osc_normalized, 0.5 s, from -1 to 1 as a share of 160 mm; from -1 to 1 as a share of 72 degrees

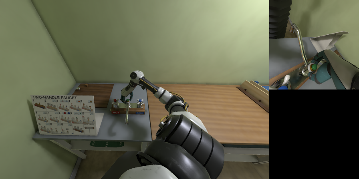R 410 -385 133, 0 0 -100, 29 96 0, 31, tips 15 23 124, 24 70 125, 6 69 125, -10 43 56, -22 42 51. Base. Head -48 42. Camera 48 -68 689, 50 -55 -67, -74 -67 0

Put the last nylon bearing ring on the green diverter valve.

[0.000, 0.000, 0.000, 0.000, 0.000, 0.000, 0.13, -0.001, -0.049, 0.001, 0.000, 0.041, 0.000, 0.000, 0.041, 0.000, 0.000, 0.000, 0.000, 0.000, 0.000, 0.000, 0.000, 0.000, 0.000, 0.000, 0.000]
